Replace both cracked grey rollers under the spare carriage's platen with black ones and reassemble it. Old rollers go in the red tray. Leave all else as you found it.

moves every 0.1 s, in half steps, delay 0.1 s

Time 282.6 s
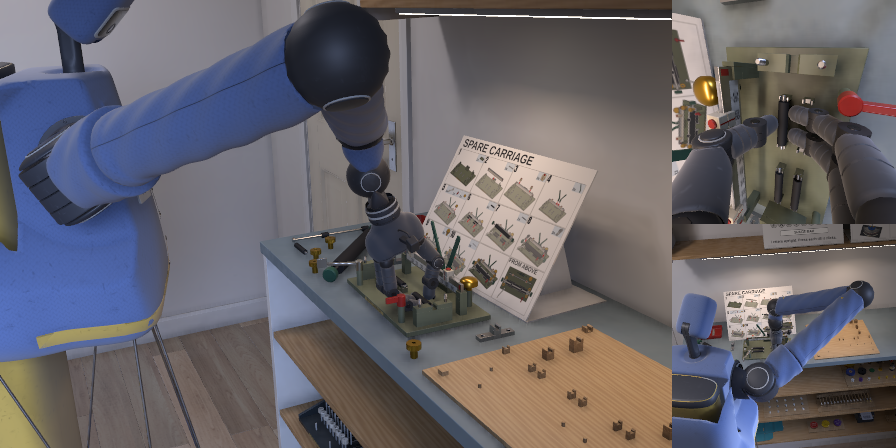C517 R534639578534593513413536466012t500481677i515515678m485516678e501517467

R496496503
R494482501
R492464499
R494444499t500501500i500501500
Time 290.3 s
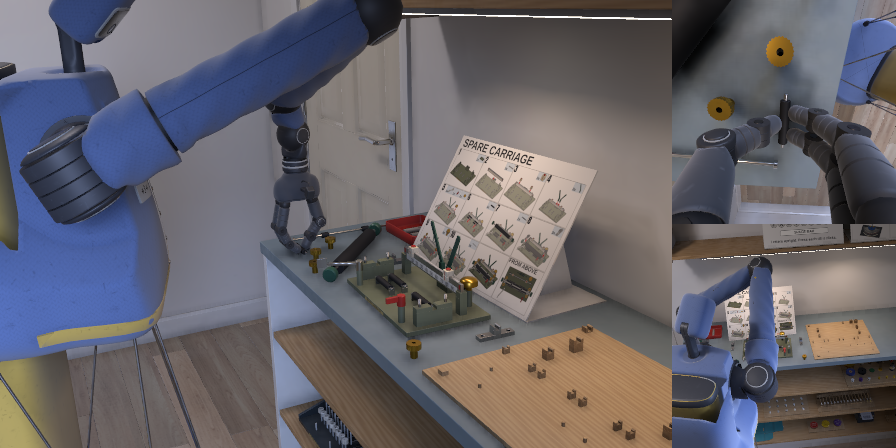C517 R472644673500600500409500458006t500486677i515514678m485514678e514508585

R498482500
R498468500
R498456500
R500434500
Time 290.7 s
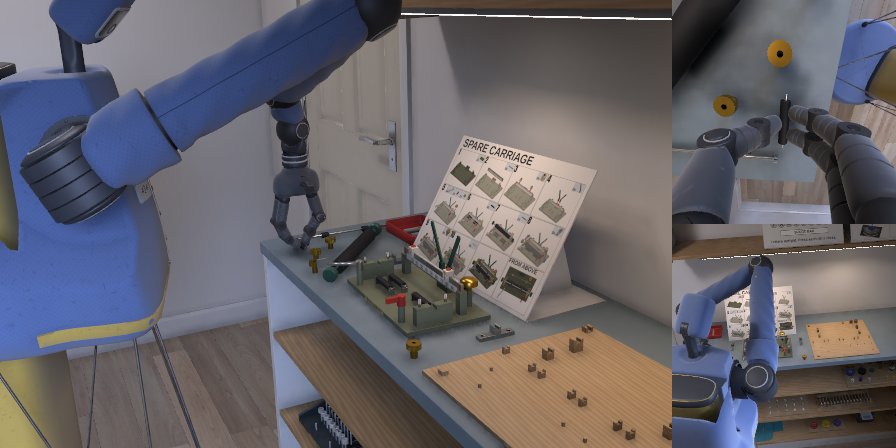C517 R472638673500600500409500458006t500486677i515514678m485514678e513505583

R501420496
R508424483500500498500e486450458
R517440465501502496500e490456445
R532464443501502494500e503472427
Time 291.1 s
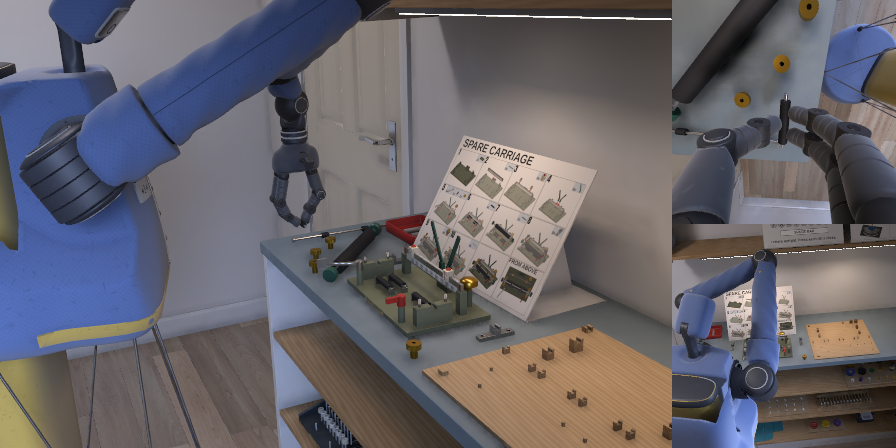C517 R473625670501600501409501458006t500486677i515514678m485514678e510497577

R541484423503502493500e511484411
R550494412503502492500
R551496406503502492500
R551498406503500490500
